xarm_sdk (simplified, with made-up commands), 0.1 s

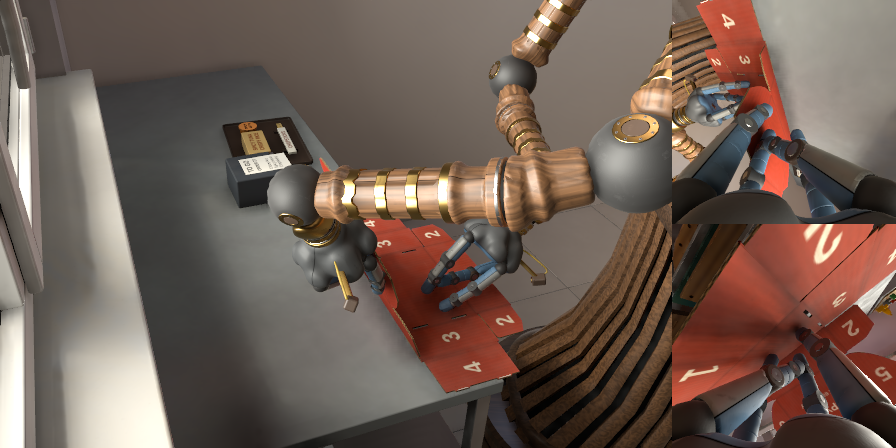R 447 234 812, 67 31 -67, 61 28 74, 0, tips 0 27 161, 32 5 190, -1 35 190, -31 5 189. L 613 387 950, -28 -45 -85, 40 75 -52, 0, tips 0 -26 161, 32 -5 189, -1 -34 190, -32 -4 190. Base. Camera 591 1298 1675, 5 -83 -56, -100 -6 0
right.set_servo_cartesian([447.0, 234.4, 811.7, 132.1, -0.1, 114.6])
right.set_gripper_position(0)
right.move_thumb(0.0, 26.7, 161.5)
right.move_index(32.0, 5.4, 189.5)
right.move_middle(-1.1, 35.4, 190.3)
right.move_ring(-31.3, 5.3, 189.1)
left.set_servo_cartesian([613.4, 387.1, 949.9, -148.4, -1.6, 150.9])
left.set_gripper_position(0)
left.move_thumb(0.0, -26.4, 161.5)
left.move_index(31.9, -5.1, 189.4)
left.move_middle(-1.4, -34.2, 189.7)
left.move_ring(-32.2, -3.5, 189.8)
base.move(0.0, 0.0, 0.0)

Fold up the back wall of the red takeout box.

right.set_servo_cartesian([444.0, 233.5, 801.2, 134.0, -0.2, 114.5])
right.move_thumb(0.0, 29.6, 158.7)
right.move_index(33.2, -10.5, 189.4)
right.move_middle(-1.0, 32.0, 189.4)
right.move_ring(-32.8, -20.1, 188.1)
left.set_servo_cartesian([597.8, 357.1, 945.0, -149.4, 0.5, 145.9])
left.move_thumb(0.0, -27.8, 160.2)
left.move_index(32.1, -5.1, 189.3)
left.move_middle(-1.2, -32.6, 189.7)
left.move_ring(-32.2, -2.9, 189.8)
base.move(0.1, -0.1, 0.0)
